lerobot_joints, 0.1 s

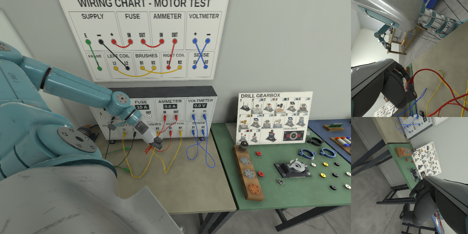R joints -8 30 25 129 52 -83 -51, 376 -371 163, 30 -25 -92, 66 75 0, 11, tips 18 28 106, 17 66 108, 6 43 74. L joints 32 111 -66 126 154 -30 -140, 298 369 191, 51 -4 -86, 9 100 0, 2, tips 17 -35 105, 19 -59 107, 7 -45 63. Torso joints 407. Base. Head 46 40. Camera 97 61 633, 53 55 -65, 72 -70 0
{"right_j1.pos": -8.1, "right_j2.pos": 29.6, "right_j3.pos": 25.0, "right_j4.pos": 129.5, "right_j5.pos": 52.4, "right_j6.pos": -82.9, "right_j7.pos": -51.4, "right_grip.pos": 12, "right_thumb_x.pos": 17.9, "right_thumb_y.pos": 28.2, "right_thumb_z.pos": 106.4, "right_index_x.pos": 17.4, "right_index_y.pos": 65.7, "right_index_z.pos": 107.8, "right_middle_x.pos": 6.4, "right_middle_y.pos": 43.0, "right_middle_z.pos": 73.6, "left_j1.pos": 32.0, "left_j2.pos": 110.9, "left_j3.pos": -66.0, "left_j4.pos": 125.8, "left_j5.pos": 153.5, "left_j6.pos": -29.5, "left_j7.pos": -140.3, "left_grip.pos": 2, "left_thumb_x.pos": 17.5, "left_thumb_y.pos": -35.4, "left_thumb_z.pos": 105.5, "left_index_x.pos": 19.4, "left_index_y.pos": -58.8, "left_index_z.pos": 107.2, "left_middle_x.pos": 6.7, "left_middle_y.pos": -45.0, "left_middle_z.pos": 63.0, "t1.pos": 406.7, "forward.pos": 0.0, "left.pos": 0.0, "turn_left.pos": 0.0, "pan.pos": 45.7, "tilt.pos": 40.2}

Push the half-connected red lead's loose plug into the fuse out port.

{"right_j1.pos": -8.1, "right_j2.pos": 29.6, "right_j3.pos": 25.0, "right_j4.pos": 129.5, "right_j5.pos": 52.4, "right_j6.pos": -83.0, "right_j7.pos": -51.4, "right_grip.pos": 12, "right_thumb_x.pos": 18.4, "right_thumb_y.pos": 28.3, "right_thumb_z.pos": 106.7, "right_index_x.pos": 17.4, "right_index_y.pos": 65.7, "right_index_z.pos": 107.1, "right_middle_x.pos": 6.3, "right_middle_y.pos": 43.3, "right_middle_z.pos": 73.5, "left_j1.pos": 40.8, "left_j2.pos": 114.2, "left_j3.pos": -76.5, "left_j4.pos": 129.1, "left_j5.pos": 153.3, "left_j6.pos": -18.3, "left_j7.pos": -132.0, "left_grip.pos": 0, "left_thumb_x.pos": 18.5, "left_thumb_y.pos": -43.4, "left_thumb_z.pos": 101.5, "left_index_x.pos": 19.4, "left_index_y.pos": -50.8, "left_index_z.pos": 102.2, "left_middle_x.pos": 6.7, "left_middle_y.pos": -45.1, "left_middle_z.pos": 63.0, "t1.pos": 406.4, "forward.pos": 0.1, "left.pos": -0.1, "turn_left.pos": 0.0, "pan.pos": 45.7, "tilt.pos": 40.2}
